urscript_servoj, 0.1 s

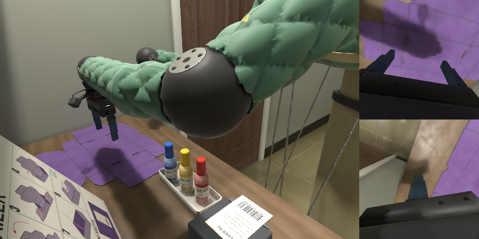R joints 9 36 -18 116 39 -109 60, 608 -330 95, -1 0 -100, 49 87 -1, 0. L joints 61 13 -81 81 62 -88 -81, 781 -122 107, 0 0 -100, 54 -84 0, 110. Torso joints 880. Base. Camera 626 597 451, -12 -90 -42, -98 17 -6
servoj([0.1575, 0.6320, -0.3172, 2.0204, 0.6889, -1.8978, 1.0423]) # right
rq_move(255) # right
servoj([1.0694, 0.2183, -1.4085, 1.4091, 1.0736, -1.5308, -1.4096]) # left
rq_move(0) # left
set_torso([0.880])
set_base([0.000, 0.000, 0.0000])

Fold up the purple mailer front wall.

servoj([0.2713, 0.6356, -0.3916, 1.9294, 0.7166, -1.8721, 1.3667]) # right
rq_move(254) # right
servoj([1.0691, 0.2195, -1.4086, 1.4122, 1.0730, -1.5312, -1.4078]) # left
set_base([0.000, 0.000, -0.0004])
